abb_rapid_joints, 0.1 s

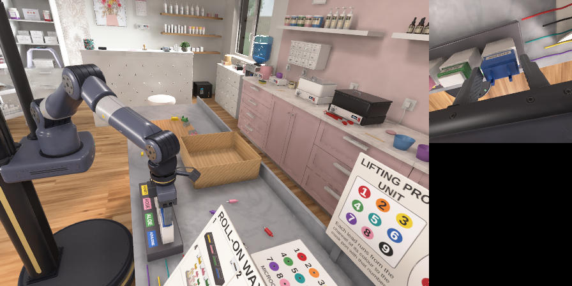R joints 56 65 36 1 78 -56, 416 -534 141, 1 1 -100, -1 -100 -1, 60. Torso joints 580. Base. Camera 342 -1032 645, 35 81 -47, 93 -36 7
MoveAbsJ [56.5,65.4,36.5,0.6,78.2,-56.1], vmax, fine, tool0;
g_MoveTo 60.3;
Set_torso [580.3];
Set_base [0.0,0.0,0.0];

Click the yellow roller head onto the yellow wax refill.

MoveAbsJ [56.5,65.0,35.7,0.6,79.4,-56.0], vmax, fine, tool0;
Set_base [0.0,0.2,0.0];
